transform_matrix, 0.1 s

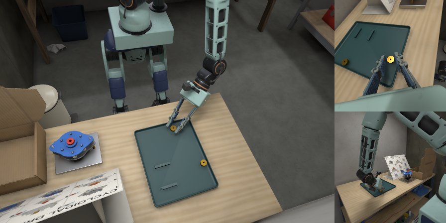R 501 63 30, 39 -59 -71, -83 -56 0, 30. Base. Camera 905 -142 806, -51 21 -83, 27 96 8
matrix: 0.393 -0.831 0.393 0.501 -0.586 -0.556 -0.589 0.063 0.708 0.001 -0.706 0.030; gripper: 0.030
base: 0.000 0.000 0.000

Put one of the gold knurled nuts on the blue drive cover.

matrix: 0.399 -0.826 0.398 0.501 -0.583 -0.563 -0.586 0.062 0.708 0.001 -0.706 0.030; gripper: 0.000
